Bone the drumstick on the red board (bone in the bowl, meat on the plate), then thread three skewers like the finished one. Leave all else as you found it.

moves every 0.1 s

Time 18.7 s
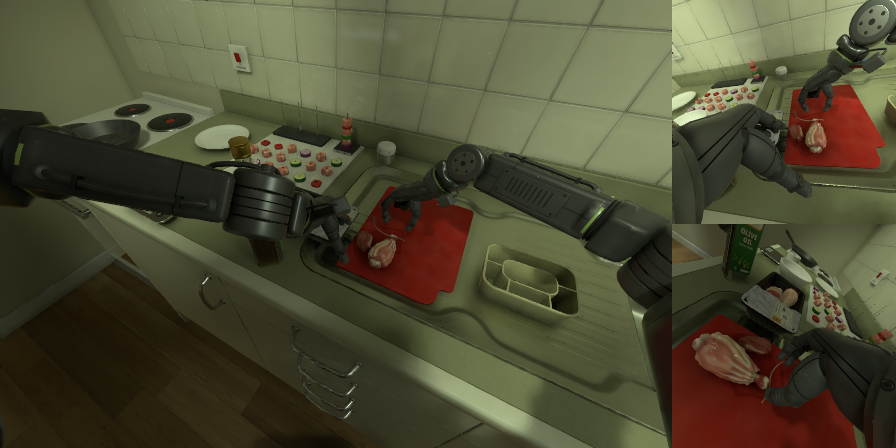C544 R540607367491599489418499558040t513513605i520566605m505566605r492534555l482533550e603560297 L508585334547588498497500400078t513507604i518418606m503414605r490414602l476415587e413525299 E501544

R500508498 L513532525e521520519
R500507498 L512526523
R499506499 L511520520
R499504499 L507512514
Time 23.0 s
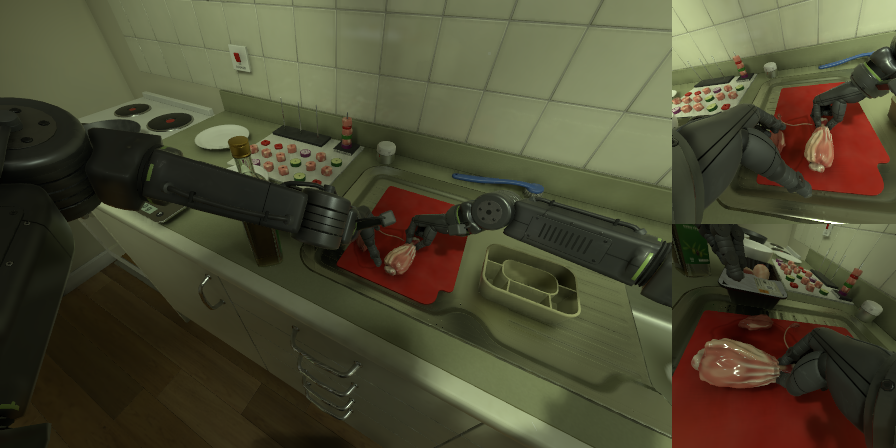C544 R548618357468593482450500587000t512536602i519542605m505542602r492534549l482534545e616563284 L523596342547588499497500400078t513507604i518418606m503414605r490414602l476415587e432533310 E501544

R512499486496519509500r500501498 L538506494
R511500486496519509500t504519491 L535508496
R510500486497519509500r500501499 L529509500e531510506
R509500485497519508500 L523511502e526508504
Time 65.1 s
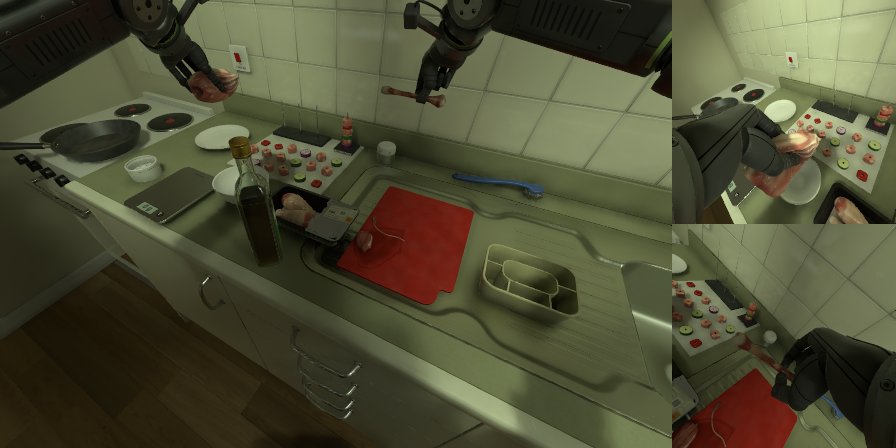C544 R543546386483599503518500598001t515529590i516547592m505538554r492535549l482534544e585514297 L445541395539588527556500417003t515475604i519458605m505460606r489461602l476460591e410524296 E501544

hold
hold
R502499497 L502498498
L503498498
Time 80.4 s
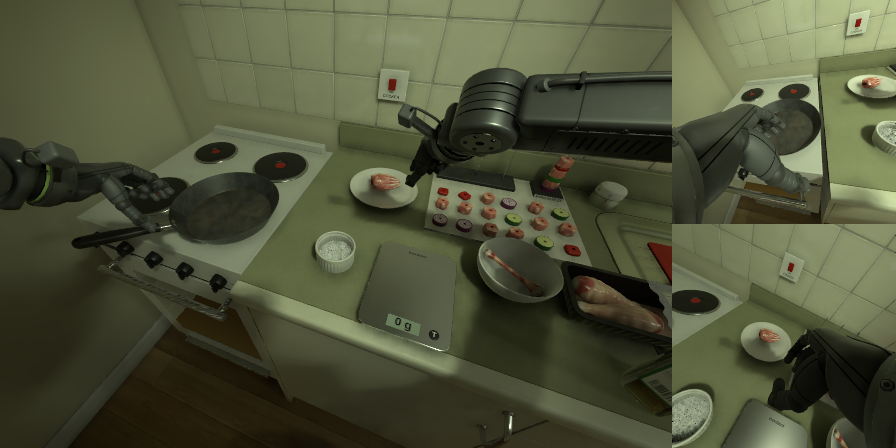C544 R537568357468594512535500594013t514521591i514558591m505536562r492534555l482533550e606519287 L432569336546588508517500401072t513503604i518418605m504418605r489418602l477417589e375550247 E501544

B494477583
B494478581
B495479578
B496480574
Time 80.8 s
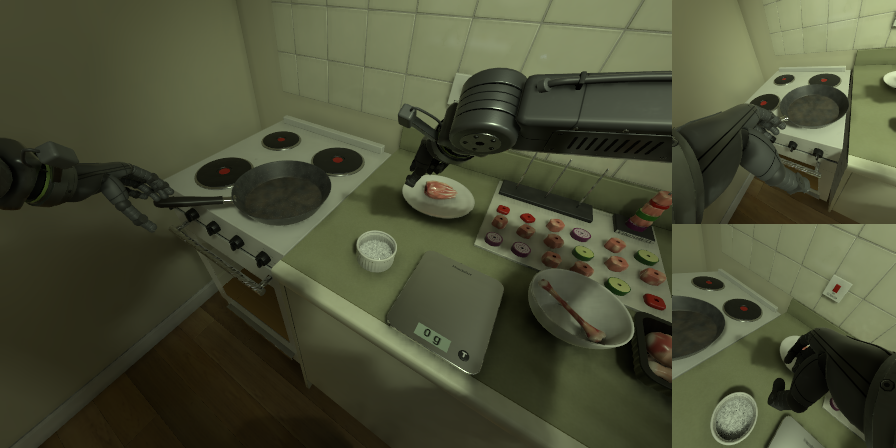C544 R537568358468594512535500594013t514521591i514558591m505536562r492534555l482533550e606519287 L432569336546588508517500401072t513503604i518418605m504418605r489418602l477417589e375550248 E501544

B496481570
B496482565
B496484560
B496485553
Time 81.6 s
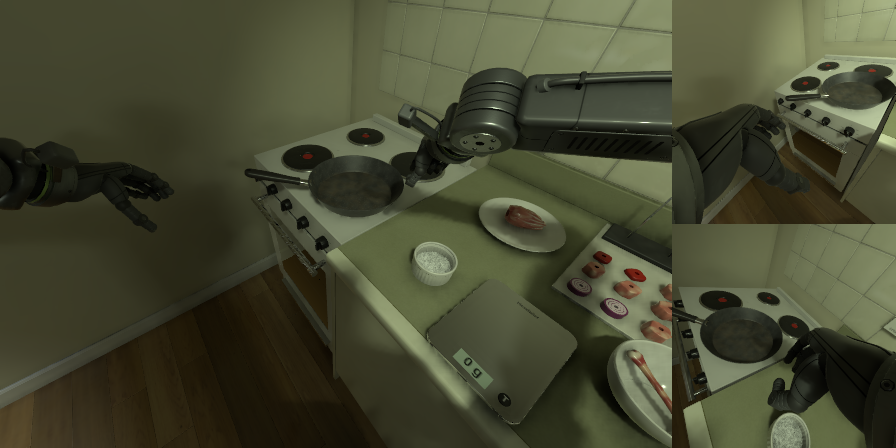C544 R537568358468594512535500594013t514521591i514558591m505536562r492534555l482533550e605519288 L432569336546588508517501401072t513503604i518418605m504418605r489418602l477417589e375550246 E501544

B498496517
B499497509
hold
hold
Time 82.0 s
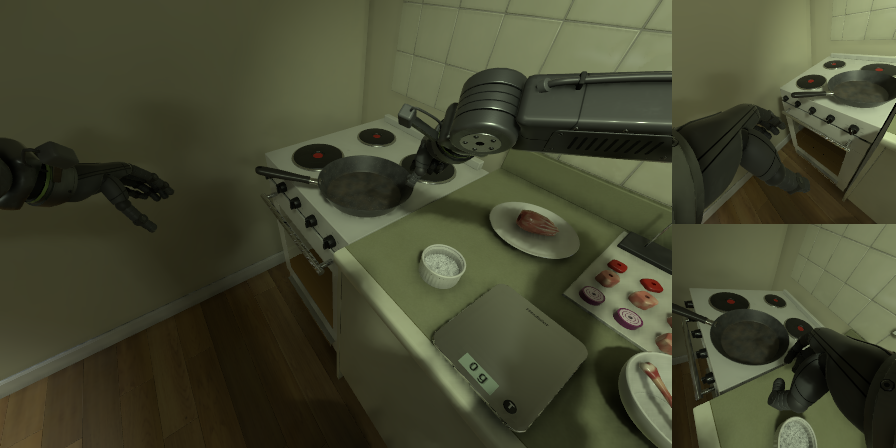C544 R537568357468594512535500594013t514521591i514558591m505536562r492534555l482533550e606519287 L432569336546588508517500401072t513503604i518418605m504418605r489418602l477417589e375550248 E501544

hold
hold
hold
hold
hold
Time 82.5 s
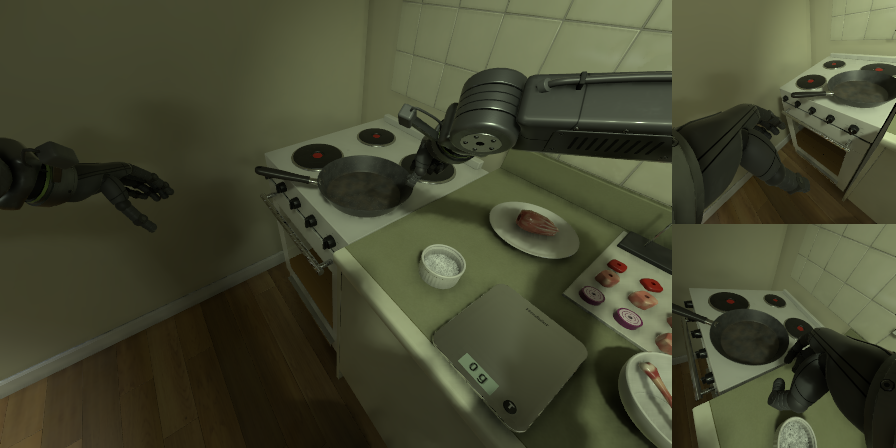C544 R537568357468594512535500594013t514521591i514558591m505536562r492534555l482533550e606519287 L432569336546588508517500401072t513503604i518418605m504418605r489418602l477417589e375550247 E501544

E498500
E482499
E453497
E419494
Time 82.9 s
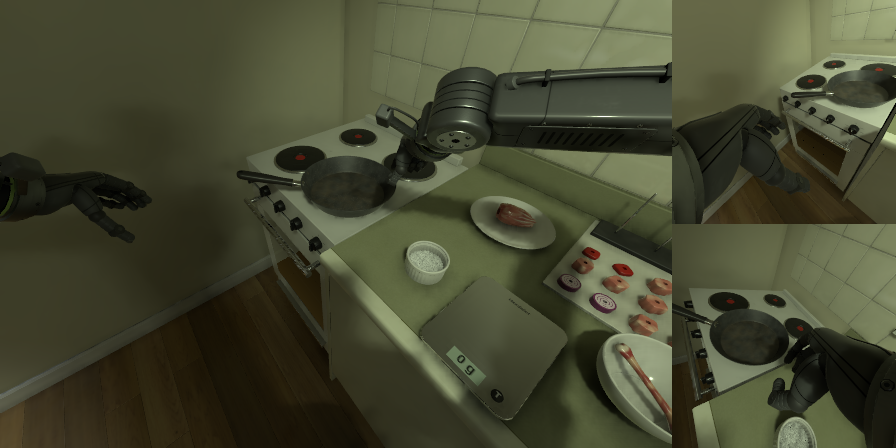C544 R529569359467594510529500596013t514521591i514558591m505536562r492534555l482533550e602519293 L425569331546588511523500403072t513503604i518418605m504418605r489418602l477417589e375550239 E497544

E388492
E367491
E359491
E364491
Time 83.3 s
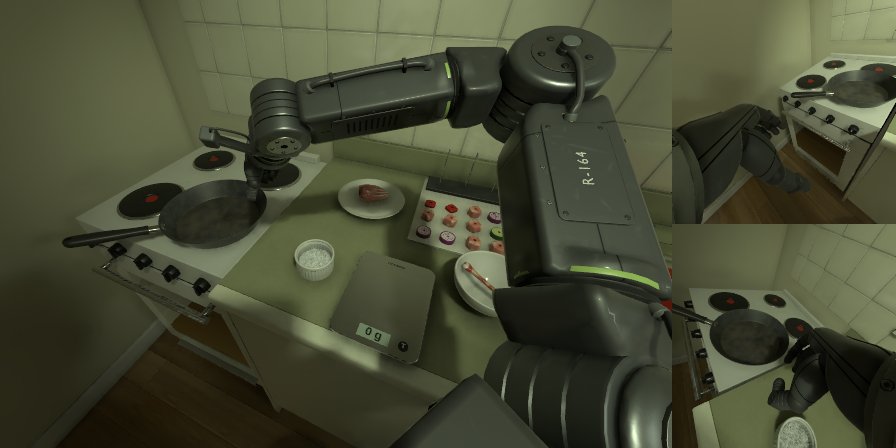C541 R455569352467594490471500596013t514521591i514558591m505536562r492534555l482533550e552520337 L384569270532588535573500432072t513503604i518418605m504418605r489418602l477417589e393550165 E463541

E384492
E415494
E451496
hold
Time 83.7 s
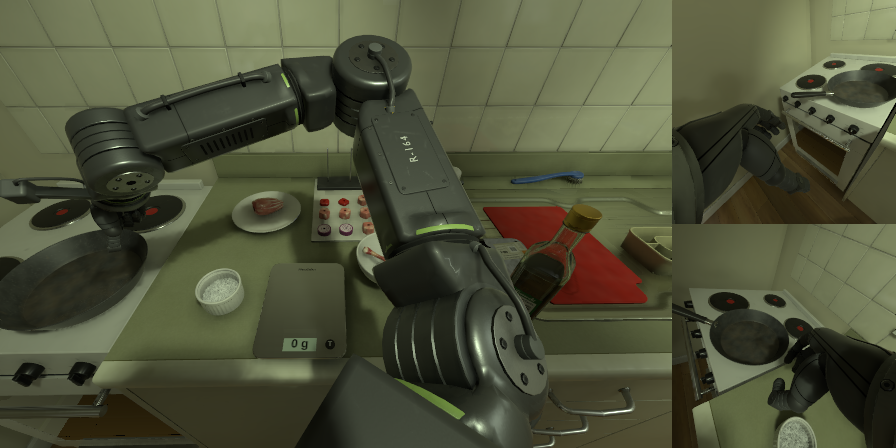C540 R417570327473594479439500580013t514521591i514558591m505536562r492534555l482533550e513521347 L379570226518588544592500462072t513503604i518418605m504418605r489418602l477417589e424551131 E443540

hold
hold
hold
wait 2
R501500516
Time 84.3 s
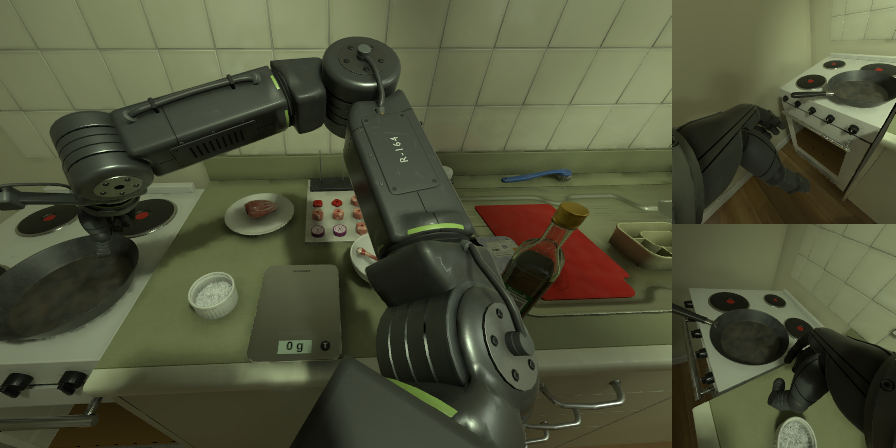C540 R415570325473594479438500579013t514521591i514558591m505536562r492534555l482533550e511521347 L379570224517588544593500463072t513503604i518418605m504418605r489418602l477417589e425551130 E442540

R501500533
R501501550
R501501559
R501502564e511513507
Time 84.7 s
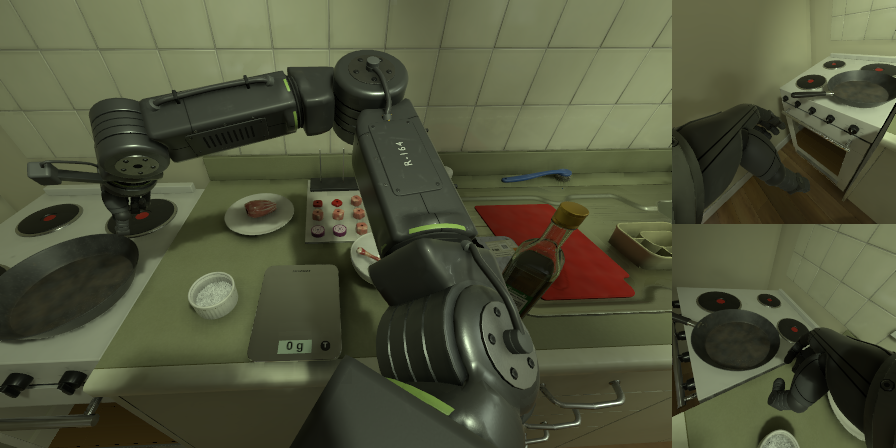C540 R415570340473594478438500578013t514521591i514558591m505536562r492534555l482533550e515525350 L379570224517588544593500463072t513503604i518418605m504418605r489418602l477417589e425551130 E442540

R501502565e509512506
R501501565e504510504
R501501564
R501501565
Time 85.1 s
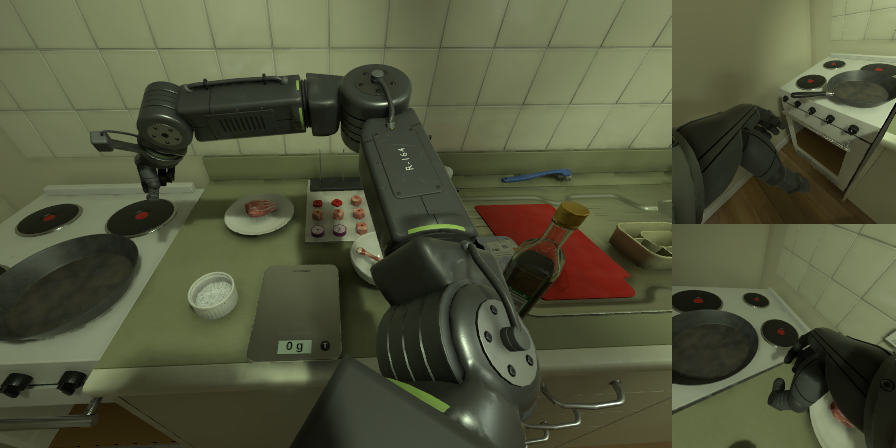C540 R415571362474594478438501578013t514521591i514558591m505536562r492534555l482533550e517529352 L379570224517588544593500463072t513503604i518418605m504418605r489418602l477417589e425551130 E442540

R501501565
R500502565
R500501564
R500501564
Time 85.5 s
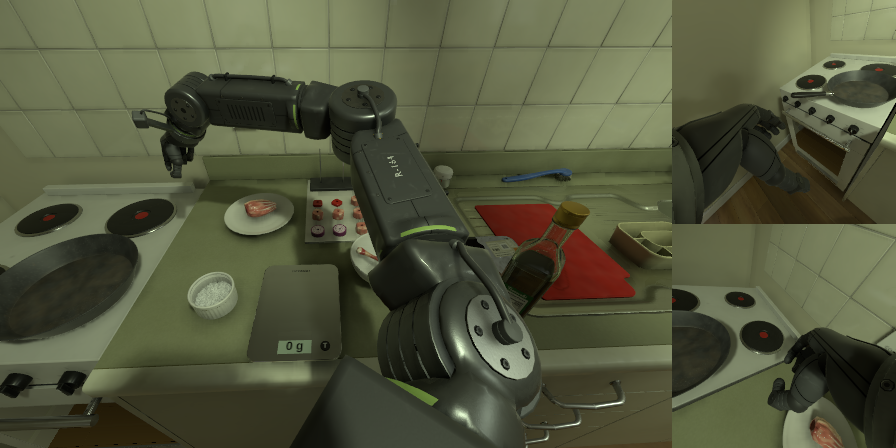C540 R414571385474594478438501578013t514521591i514558591m505536562r492534555l482533550e513534352 L379570224517588544593500463072t513503604i518418605m504418605r489418602l477417589e425551129 E442540

R500501563
R500501555
R500501544
R500501526
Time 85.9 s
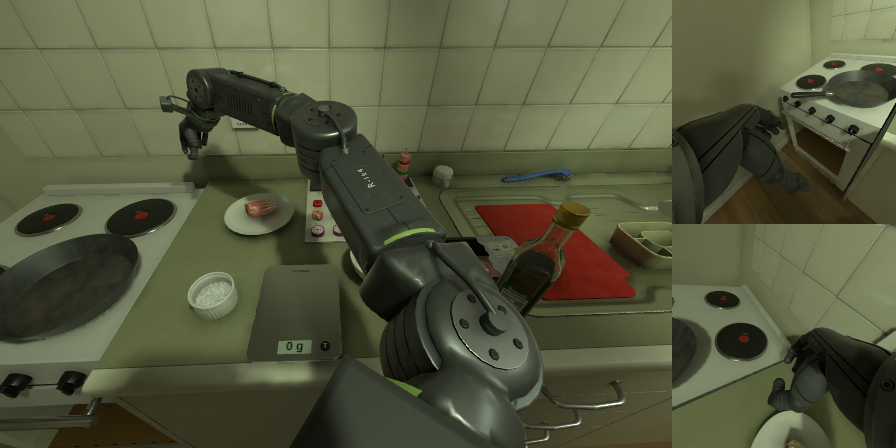C540 R414571405473594478438501578013t514521591i514558591m505536562r492534555l482533550e498540349 L379570224517588544593500463072t513503604i518418605m504418605r489418602l477417589e426551129 E442540

hold
hold
hold
hold
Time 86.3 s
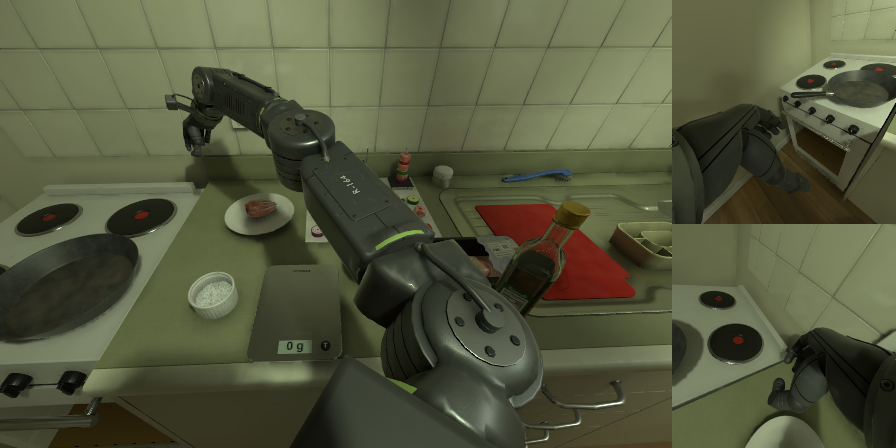C540 R414572409473594479438500579013t514521591i514558591m505536562r492534555l482533550e493541347 L379570224517588544593500463072t513503604i518418605m504418605r489418602l477417589e426551129 E442540

hold
hold
R501500498
R501500497
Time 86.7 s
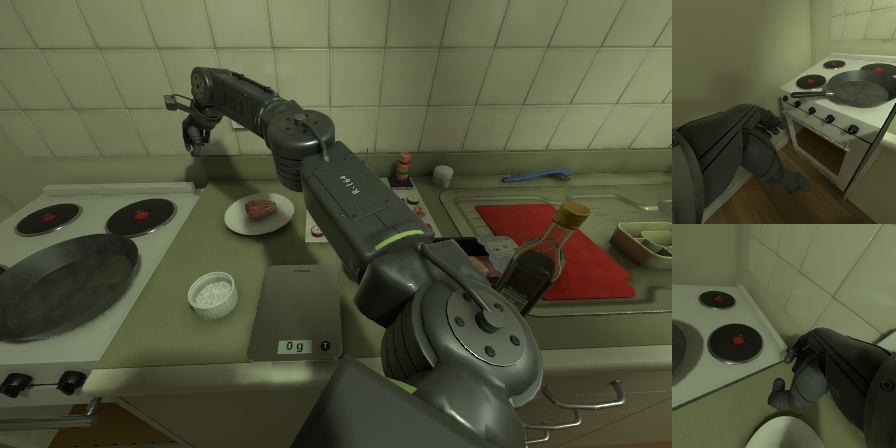C540 R414572408473594479438500579013t514521591i514558591m505536562r492534555l482533550e493541347 L379570224517588544593500463072t513503604i518418605m504418605r489418602l477417589e426551129 E442540

hold
hold
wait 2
R501498498
R500495498501500501500
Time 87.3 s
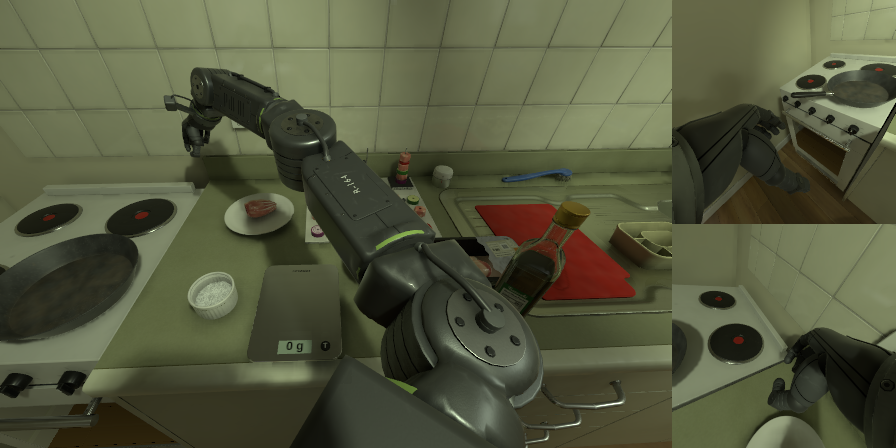C540 R414572408473594479438500579013t514521591i514558591m505536562r492534555l482533550e493541347 L379570224517588544593500463072t513503604i518418605m504418605r489418602l477417589e426551129 E442540

R499491497501499502500
R498487497502498503500
R496483496502497504500
R494478496503497505500
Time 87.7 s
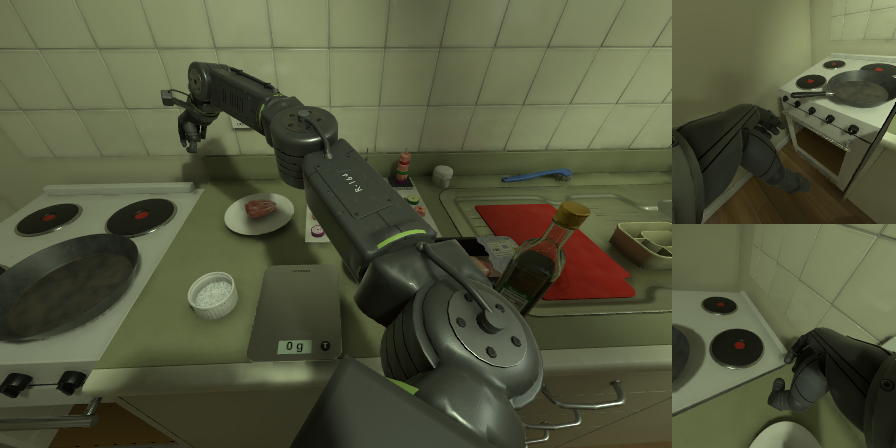C540 R413569408471594480437497578013t514521591i514558591m505536562r492534555l482533550e493540347 L379570224517588544593500463072t513503604i518418605m504418605r489418602l477417589e426551129 E442540

R493473495503497506500
R494468496504496508500e498497499
R496464496505496509500e500498500
R498461498505496510500e500498500
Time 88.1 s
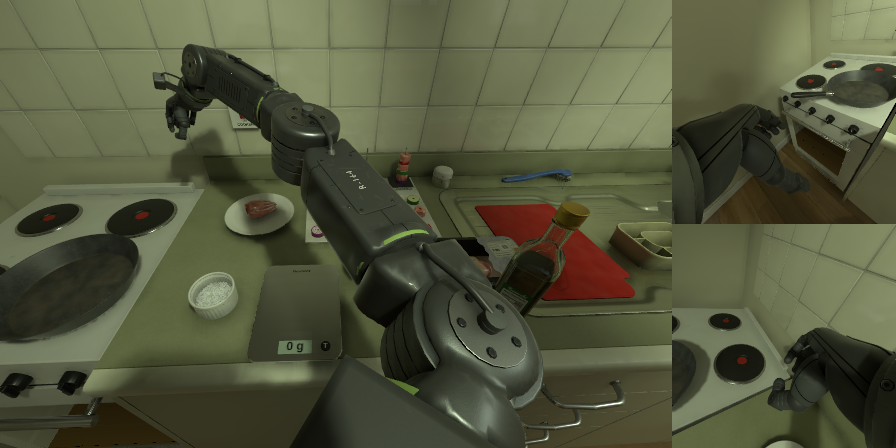C540 R409558407464592483434488574013t514521591i514558591m505536562r492534555l482533550e493538346 L379570224517588544593500463072t513503604i518418605m504418605r489418602l477417589e426551129 E442540

R500458499505497510500e499496499
R502454501505497511500e499493498
R506453503506498512500e500494500
R510452506506499513500e502494499
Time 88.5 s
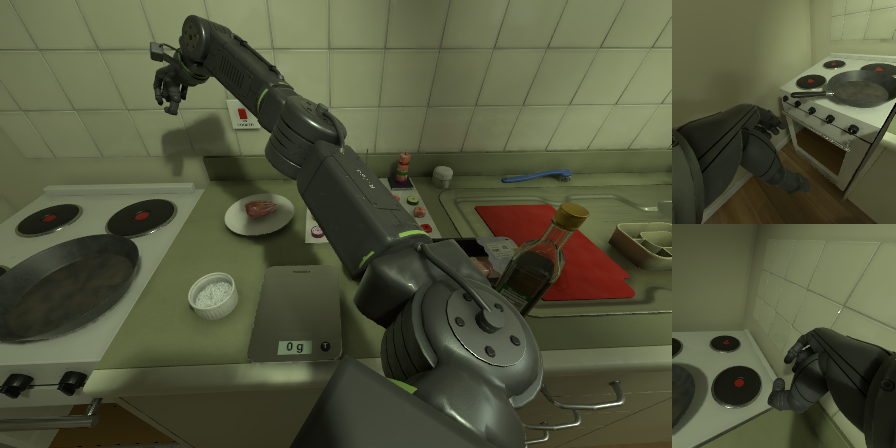C540 R409543407453587487434475570013t514521591i514558591m505536562r492534555l482533550e494537346 L379570224517588544593500463072t513503604i518418605m504418605r489418602l477417589e426551129 E442540

R515452508506500513500e503495500
R520453512505501513500e504493499
R525456514504502514500e505496502
R529460517503503514500e505496502
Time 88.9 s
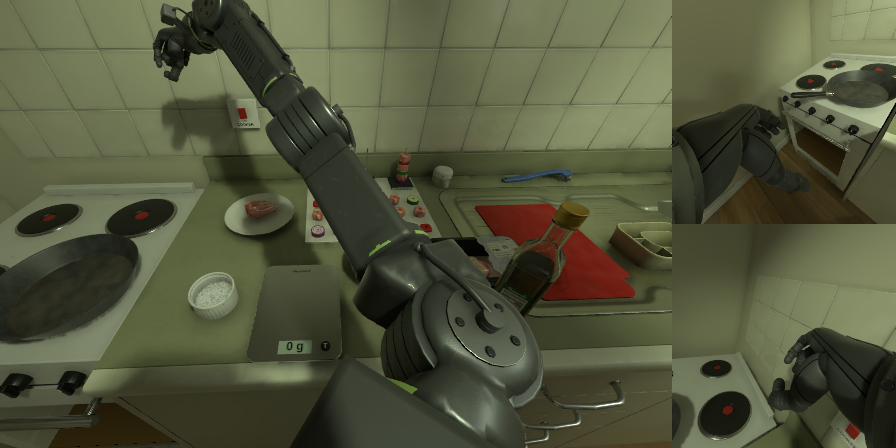C540 R414526412440580492439461569013t514521591i514558591m505536562r492534555l482533550e495534346 L379570224517588544593500463072t513503604i518418605m504418605r489418602l477417589e426551129 E442540

R532466519502504513500e506497502
R535472522500505513500e506497502
R537480523499505512500e507499503
R538488524497505512500e507501504
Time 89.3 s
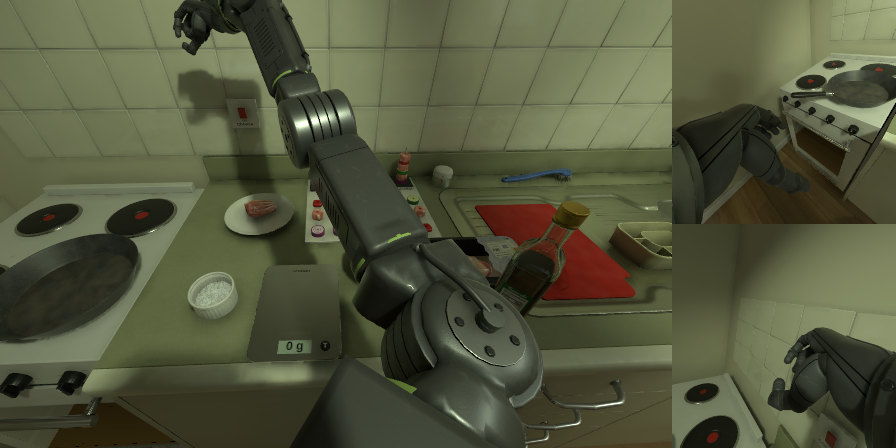C540 R424516418429571496448452571013t514521591i514558591m505536562r492534555l482533550e498533347 L379570224517588544593500463072t513503604i518418605m504418605r489418602l477417589e426551129 E442540

R538496525496505511500e507502504
R536503524495505510500e506504504
R533511522494504509500e506505505
R530518520492503508500e507506503
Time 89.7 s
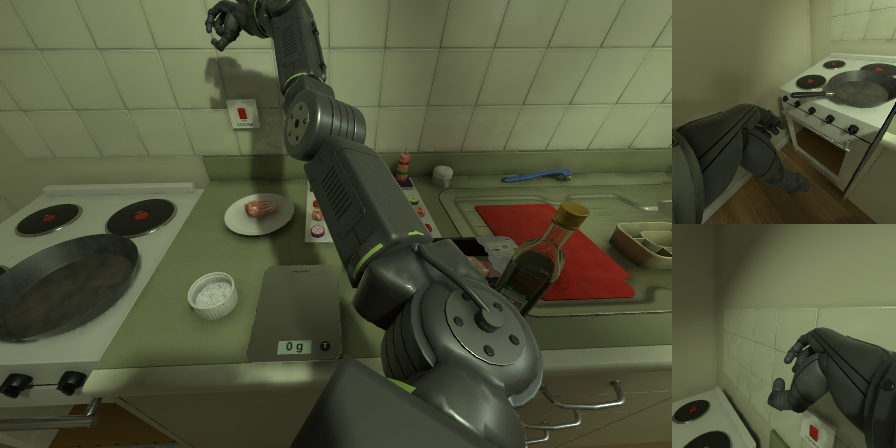C540 R437515428420560497460450576013t514521591i514558591m505536562r492534555l482533550e500535349 L379570224517588544593500463072t513503604i518418605m504418605r489418602l477417589e425551129 E442540

R525523517491502507500e507506503
R520527514491501506500e505507502
R515530510491500505500e503508502
R511532506490499505500e501509502
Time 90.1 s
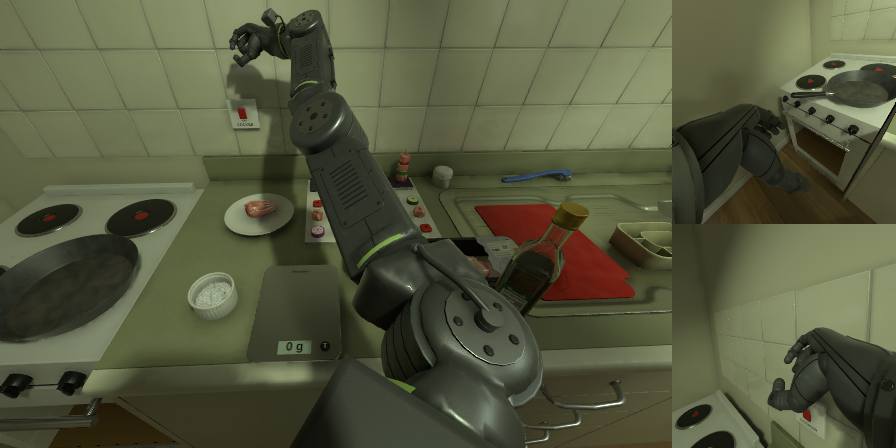C540 R444523433415553493464454581013t514521591i514558591m505536562r492534555l482533550e502537350 L379570224517588544593500463072t513503604i518418605m504418605r489418602l477417589e425551129 E442540

R506532503490498505500e501509502
R502531499491497504500e499509502
R498529497492496504500e501508501
R496528495493496504500e499507502
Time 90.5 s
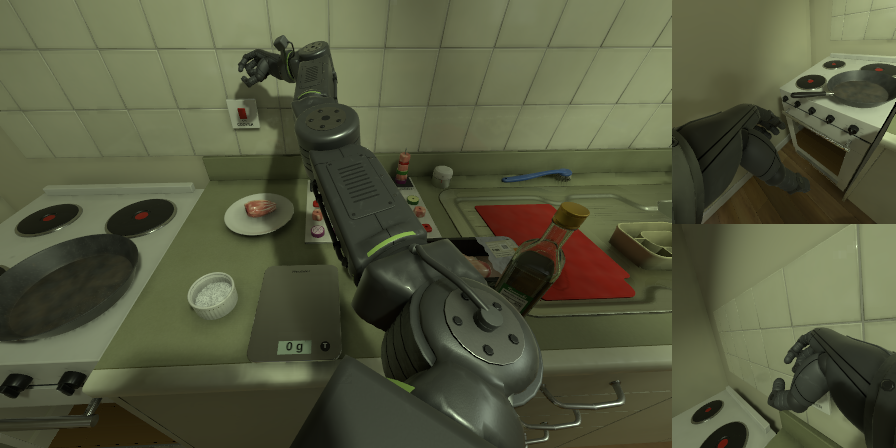C540 R445535434413546483464463586013t514521591i514558591m505536562r492534555l482533550e502541351 L379570224517588544593500463072t513503604i518418605m504418605r489418602l477417589e425551129 E442540

R494525493493495503500e501506500
R493522491494495503500e499506502
R492519491494495502500e500506500
R492515491496496502500e498506500
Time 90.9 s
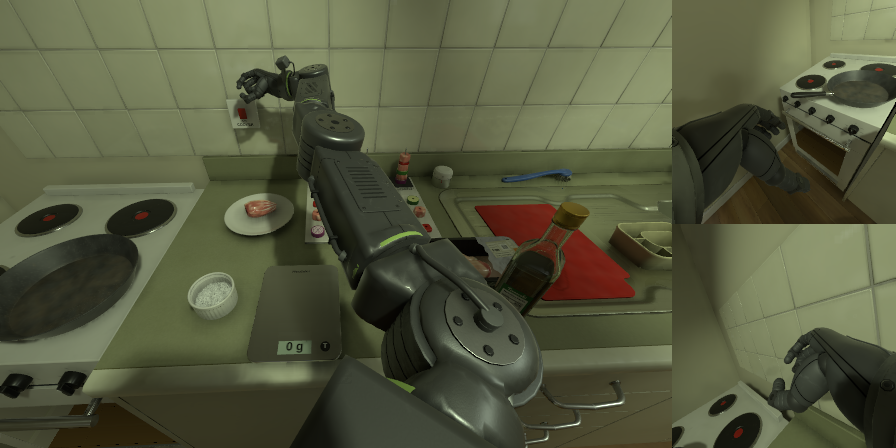C540 R443544432412540475461468586013t514521591i514558591m505536562r492534555l482533550e502543351 L379570224517588544593500463072t513503604i518418605m504418605r489418602l477417589e426551129 E442540

R493512491496496502500e499505500
R495510492497497502500e498504500
R496506493498497502500e500503500
R498504495499498501500e501503500
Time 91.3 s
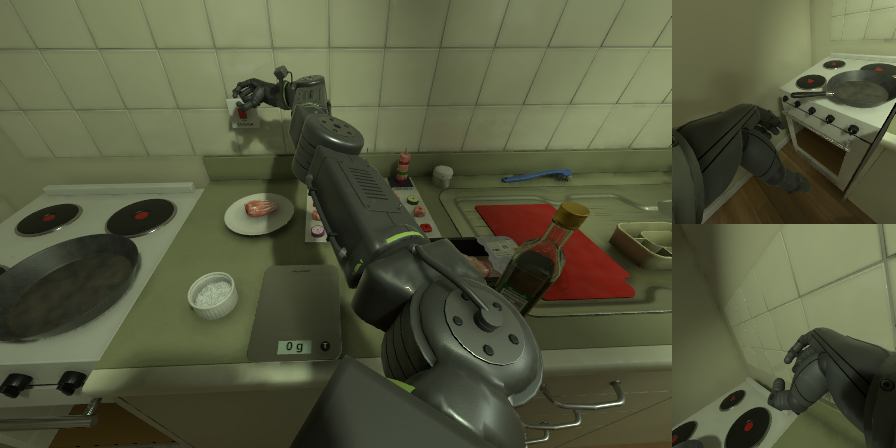C540 R440547430412537470458470586013t514521591i514558591m505536562r492534555l482533550e501544351 L379570224517588544593500463072t513503604i518418605m504418605r489418602l477417589e426551129 E442540

R499502496e501502502
hold
hold
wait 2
Rt501498503i499503505
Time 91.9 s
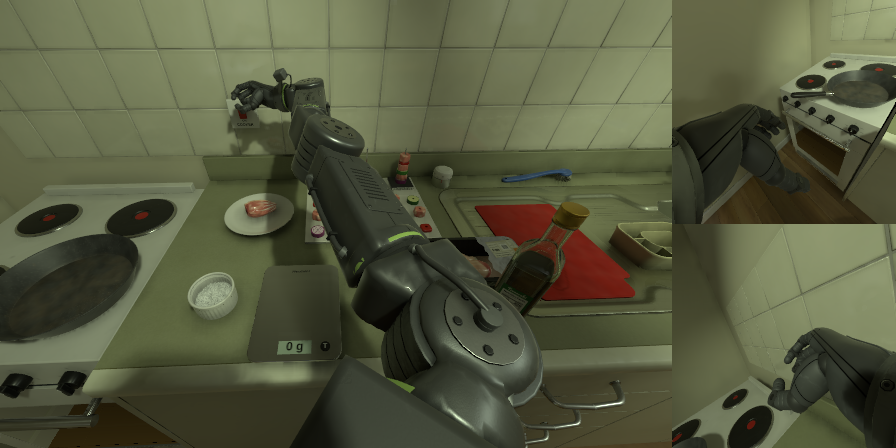C540 R439548429412537469457470585013t514521591i514558591m505536562r492534555l482533550e501544351 L379570224517588544593500463072t513503604i518418605m504418605r489418602l477417589e426551129 E442540

Rt501490511i498513512
Rt500478513i498524512
Rt500474509i499523507
Rt499479503i501517501
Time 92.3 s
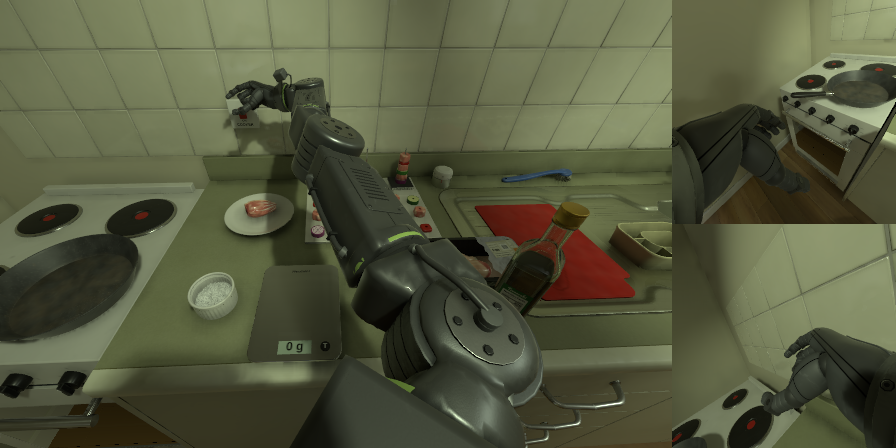C540 R439548429412537469457470585044t514502604i512581605m505536562r492534555l482533550e501544351 L379570224517588544593500463072t513503604i518418605m504418605r489418602l477417589e425551129 E442540

Rt499489500i501508499
Rt498495499
hold
hold
R503498501500502500500
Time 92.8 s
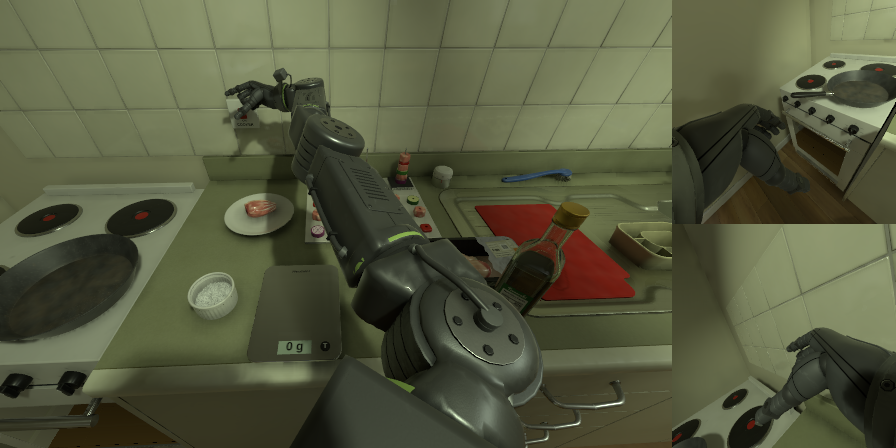C540 R439548429412537469457470585060t512490603i513589604m505536562r492534555l482533550e501544351 L379570224517588544593500463072t513503604i518418605m504418605r489418602l477417589e426551129 E442540

R507495506501505501500
R514491514502511501500
R523488523503517502500
R533486529504523502500e491480493
